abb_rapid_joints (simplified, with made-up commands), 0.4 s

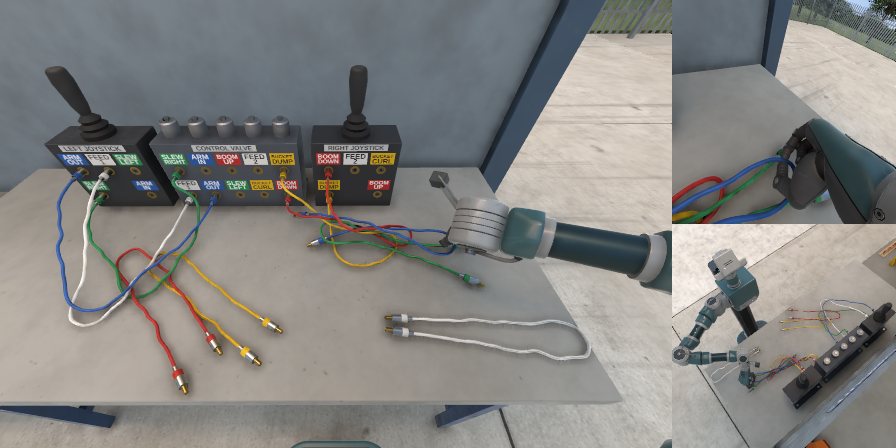R joints 95 66 -109 124 -136 84 -46, 515 -267 46, 28 17 -95, 48 -88 -2, 0, tips 19 36 106, 19 52 108, 6 45 63, -11 43 56, -22 42 51. Torso joints 656. Base. Head 0 47. Camera 133 -4 517, 68 0 -73, 0 -100 0
MoveAbsJ [95.4,65.6,-109.4,123.8,-136.3,83.8,-46.5], v10, fine, tool0;
g_MoveTo 0.0;
Set_thumb [18.7,36.5,106.0];
Set_index [19.5,52.2,107.7];
Set_middle [6.3,44.9,62.6];
Set_ring [-10.5,43.0,56.2];
Set_little [-22.0,41.9,51.1];
Set_torso [656.5];
Set_base [0.0,0.0,0.0];
Set_head [0.0,47.0];

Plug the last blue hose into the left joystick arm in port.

MoveAbsJ [96.0,69.4,-108.6,124.0,-136.2,84.0,-47.3], v80, fine, tool0;
Set_thumb [19.1,50.7,98.0];
Set_index [21.8,37.8,98.6];
Set_middle [6.3,44.7,63.2];
Set_ring [-10.7,43.3,56.1];
Set_little [-21.4,41.4,51.8];
Set_base [-0.1,-0.1,0.0];
